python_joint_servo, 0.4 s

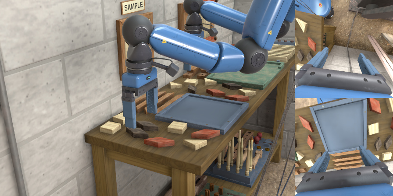R joints -32 17 96 0 -113 32, 461 18 203, 0 0 -100, 0 100 0, 94. L joints 47 14 100 0 -114 -47, 372 529 203, 0 0 -100, 0 100 0, 94. Torso joints 831. Base. Camera -103 1245 580, 50 -79 -36, -85 -52 -4
right.servo_j([-0.551, 0.290, 1.676, 0.000, -1.966, 0.551])
right.gripper.move(0.094)
left.servo_j([0.822, 0.244, 1.743, 0.000, -1.986, -0.822])
left.gripper.move(0.094)
torso.move(0.831)
base.move(0.000, 0.000, 0.000)

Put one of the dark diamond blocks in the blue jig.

right.servo_j([-0.549, 0.293, 1.682, 0.001, -1.975, 0.549])
left.servo_j([0.820, 0.244, 1.750, -0.001, -1.994, -0.820])
torso.move(0.800)
